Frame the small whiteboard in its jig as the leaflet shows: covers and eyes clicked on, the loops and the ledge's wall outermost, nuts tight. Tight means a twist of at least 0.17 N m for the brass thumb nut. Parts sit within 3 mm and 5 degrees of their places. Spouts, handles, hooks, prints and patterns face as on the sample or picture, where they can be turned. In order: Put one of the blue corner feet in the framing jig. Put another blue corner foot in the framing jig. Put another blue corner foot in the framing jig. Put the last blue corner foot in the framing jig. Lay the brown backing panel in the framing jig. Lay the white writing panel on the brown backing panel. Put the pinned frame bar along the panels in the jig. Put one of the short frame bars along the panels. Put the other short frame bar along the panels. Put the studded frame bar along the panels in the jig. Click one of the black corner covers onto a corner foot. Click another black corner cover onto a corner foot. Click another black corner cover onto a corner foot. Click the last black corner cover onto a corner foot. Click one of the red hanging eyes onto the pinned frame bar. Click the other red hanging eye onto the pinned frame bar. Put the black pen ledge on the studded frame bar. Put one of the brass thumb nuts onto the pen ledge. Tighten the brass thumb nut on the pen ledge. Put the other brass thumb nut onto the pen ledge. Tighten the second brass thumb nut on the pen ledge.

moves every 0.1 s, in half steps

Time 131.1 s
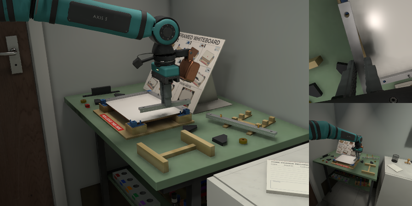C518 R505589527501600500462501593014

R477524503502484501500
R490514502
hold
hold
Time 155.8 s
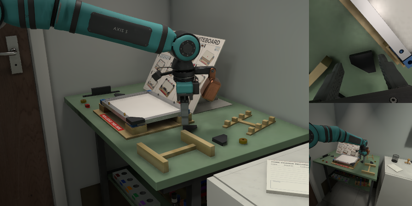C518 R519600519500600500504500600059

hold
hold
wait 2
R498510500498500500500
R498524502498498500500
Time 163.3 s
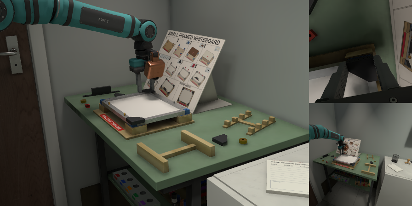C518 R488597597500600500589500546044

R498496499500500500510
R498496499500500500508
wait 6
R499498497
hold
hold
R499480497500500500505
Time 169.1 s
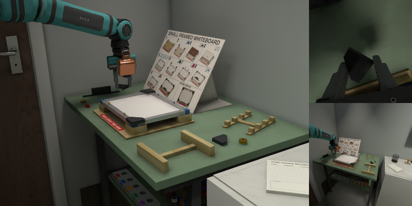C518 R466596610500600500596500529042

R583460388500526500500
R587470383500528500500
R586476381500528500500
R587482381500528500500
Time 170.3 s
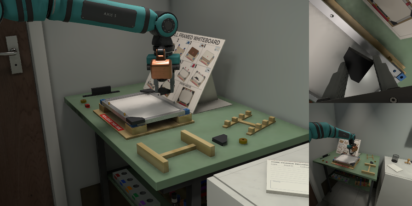C518 R507587557499600501599501486042

R586496384498526498500
R577510397498524498500
R563524414500522500500
R542534441500516500500
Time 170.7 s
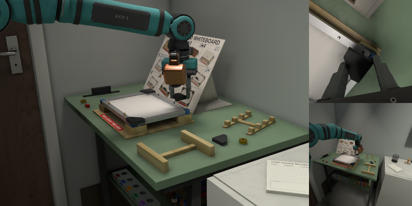C518 R518589541500600500596500474042

R524540465500512500500
R510530485
R500516494
hold
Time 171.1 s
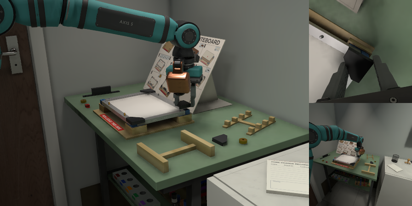C518 R521594538499600500595501470042

hold
R498498501
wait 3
R497496503
hold
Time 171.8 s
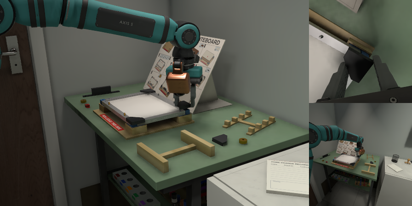C518 R521594538500600500595500470042

hold
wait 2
R496500501
R496504501
R498508501499500498500
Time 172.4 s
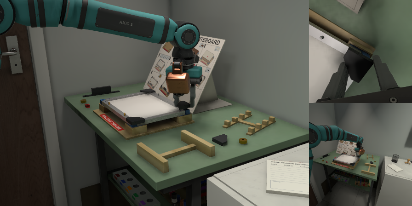C518 R521595538500600500595500470042

R498512501
R497512499
R497514499
R497512499
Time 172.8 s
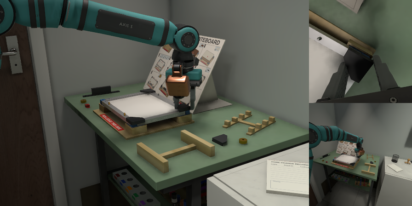C518 R521597538500600500595500470042

R498514501
R498512501
R498514501
R498518501
R498522501
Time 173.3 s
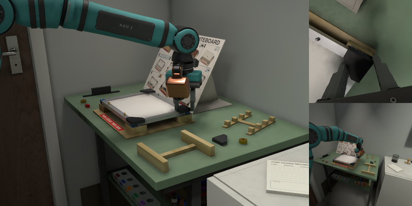C518 R521598538501600500595499470042

R498524501
hold
R498498501
hold
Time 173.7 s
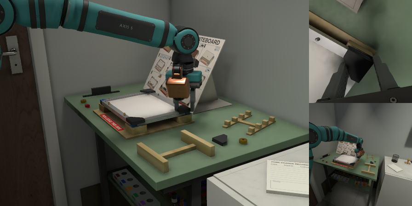C518 R521598538500600500595500470042

hold
hold
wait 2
R498498501500500500510
R498498501500500500508
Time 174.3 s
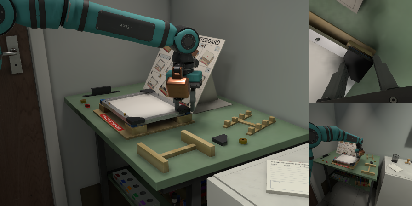C518 R521598538500600500595500470048

hold
hold
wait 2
R498480501500500500507
R499464496
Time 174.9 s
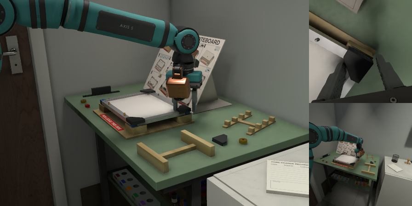C518 R521598538500600500595500470057

R505450484
R514450466500498500500
R531462438500496500500
R546476412
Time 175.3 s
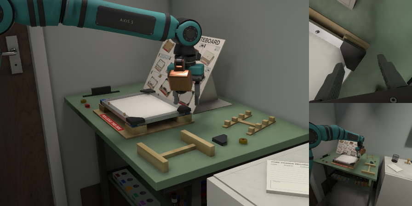C518 R523591534500600500596500471057

R556492389500496500500
R563504376500494500500
R564514372
R565520373499494498500
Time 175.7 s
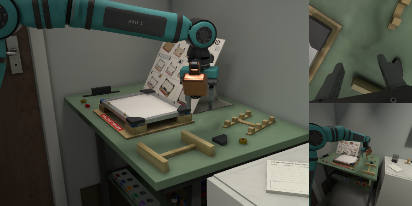C518 R532591517500600501596501473057

R560528381
R552538395498496499500
R537542422498496501500
R522542451
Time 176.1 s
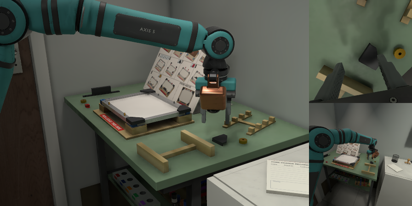C518 R541597500500600500597500475057

R511530477
hold
R500504498500500498500
hold
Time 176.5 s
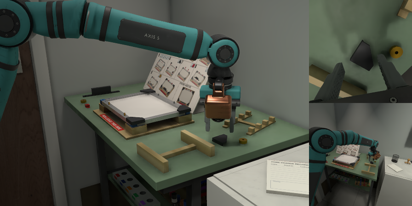C518 R542601497500600500597500476057

hold
hold
R498504500
R498514500
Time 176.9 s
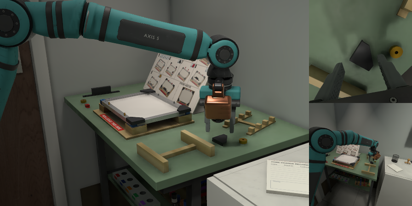C518 R542601497500600500597500476057

R496526501
R496534501
R496534501
R498530500
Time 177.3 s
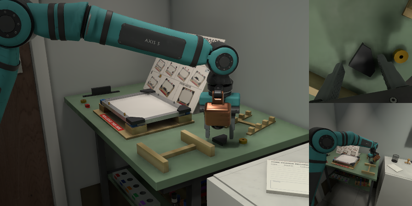C518 R542606497500600500597500476057

hold
hold
hold
hold
R498498499500502500460
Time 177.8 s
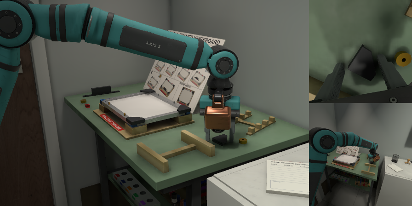C518 R542608497500600500597500476057

R498498500500502500460
R498498500500500500460
R498496500500500500490
R496496501500500500490
R496496501500500500490
hold
R498498500
hold
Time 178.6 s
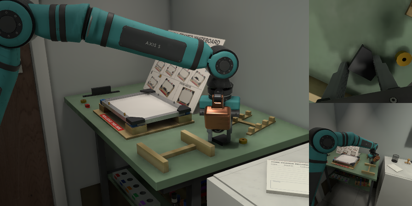C518 R542608497500600500597500476042

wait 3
R498478500
R495458503
R481440513
R462434530
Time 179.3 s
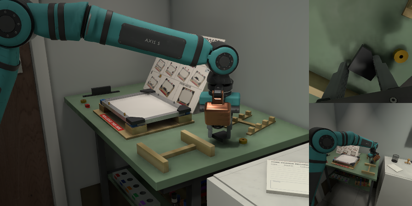C518 R542604497500600500597500476042

R435438553500502500500
R409448574
R391458590500502500500
R382470596500502500500
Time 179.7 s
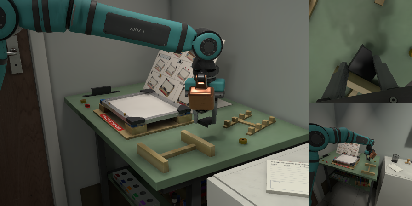C518 R531596507500600500597500475042

R379476600
R378482600
R376482601500502500500
R376482602
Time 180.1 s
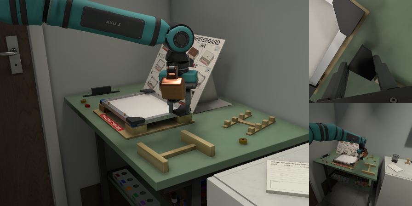C518 R513593522500600499597500474042

R376482602502502499500
R378482600502502501500
R378482600
R377482601501502502500
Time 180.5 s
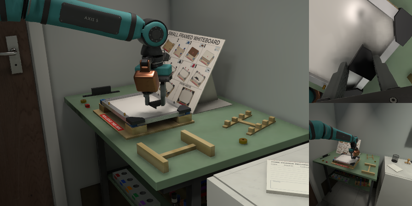C518 R494591537500600500596500473042

R377482601
R377484602500502500500
R377484600
R377484600502502501500
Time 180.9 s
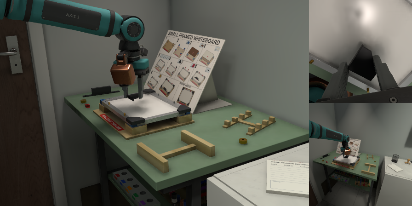C518 R476589553501600499596499472042

R377486601502502501500
R380492600
R390506592501502502500
R406522577
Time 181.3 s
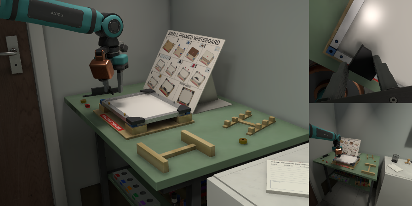C518 R457588568501600500596499471042

R435534553
R460542533
R481532514
R491518505
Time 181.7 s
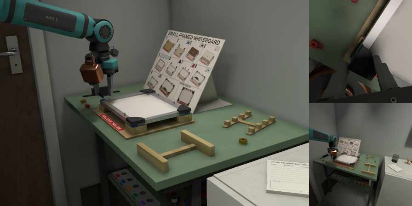C518 R449593575500600500596500470042

hold
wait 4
R499498498
R501500497
hold
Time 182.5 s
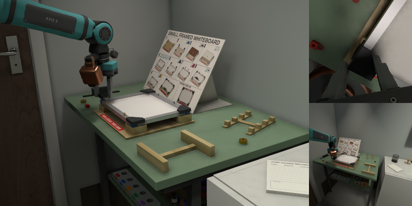C518 R449594575500600500596500470042

hold
R499498498
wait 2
R497500499
R497504497502502499500
R497508497
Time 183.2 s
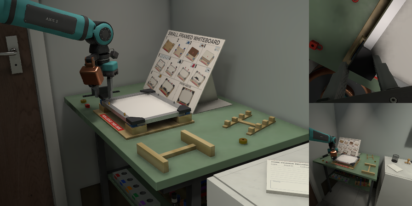C518 R449595575500600500596500470042

R497512497
R499512498
R499514498
R499512498
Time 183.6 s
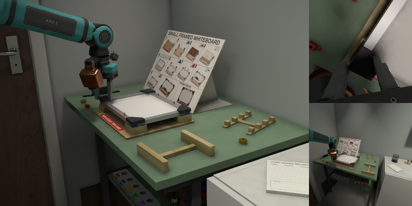C518 R449597575500600501595500470042

R497514499
R497514499
R497514499
R499520498
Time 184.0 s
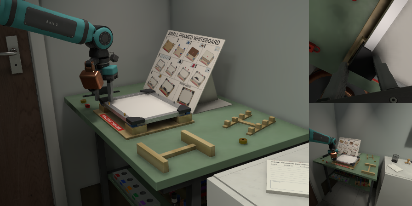C518 R449598575500600501595500470042

R499524498
R499524498
R499498498
hold
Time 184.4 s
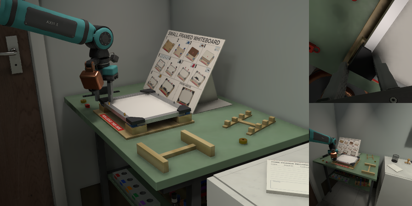C518 R449598575500600501595500470042

hold
R497498499
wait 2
R497498499500500500510
R497498499500500500508
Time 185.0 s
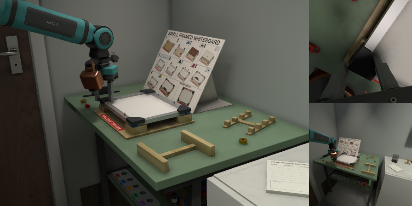C518 R449598575500600500595500470052

hold
hold
R499498498
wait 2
R499482498
R497468499500496500500
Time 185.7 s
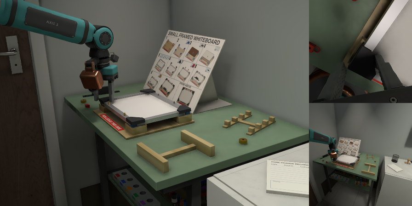C518 R449597575500600500595500470050

R492454502500486500500
R484452509500474500500
R473460521500464500500
R461472531499456498500
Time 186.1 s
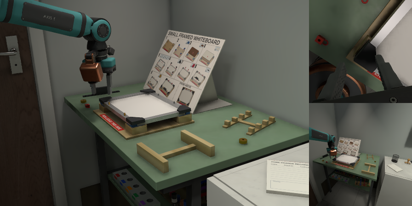C518 R447591576500600500598500482050

R453488539500454498500
R448500542500452500500
R447510543500452500500
R447516541500452500500
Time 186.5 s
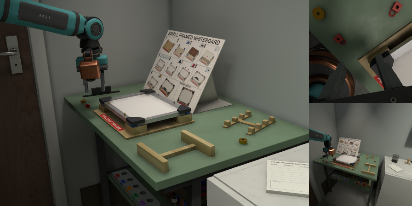C518 R439591583500600500600500508050

R448520540502452500500
R450526537502452500500
R456532533502452500500
R464536529500456500500
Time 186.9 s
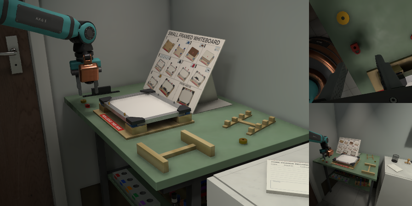C518 R432595589500600500595499533050

R475536520500466500500
R485532511500476500500
R492522503
hold
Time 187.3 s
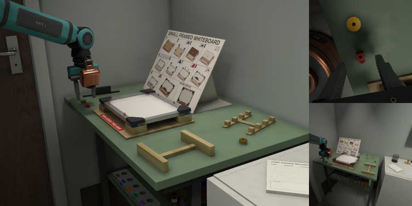C518 R429600591500600500589500545050

hold
hold
hold
R500512500500498500477
R500528500500496500500
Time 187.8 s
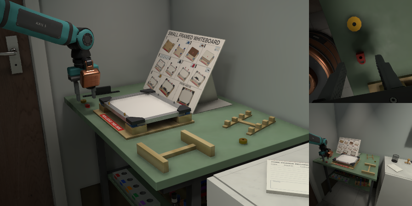C518 R429601591500600500589500545049

R500540500
R498542499500496500500
R498530499
hold
